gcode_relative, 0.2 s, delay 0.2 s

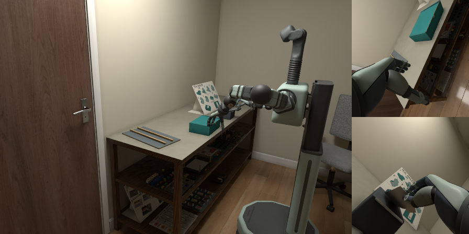R 492 -507 912, 79 -4 -61, 61 -4 79, 0, tips 13 34 103, 18 43 105, 3 43 104, -10 40 101. L 407 251 947, -1 0 -100, -90 43 1, 81, tips 12 11 103, 18 -89 104, 3 -89 105, -11 -90 102. Base. Camera -22 1562 1413, 45 -84 -29, -88 -48 2

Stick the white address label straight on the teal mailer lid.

T1 G91 G1 X4.1 Y15.6 Z23.0 A0.0 B-1.2 C-0.1 S0.0
T1 M100 (index) -0.5 -1.1 -0.1
T1 M100 (middle) 0.4 -0.9 -0.1
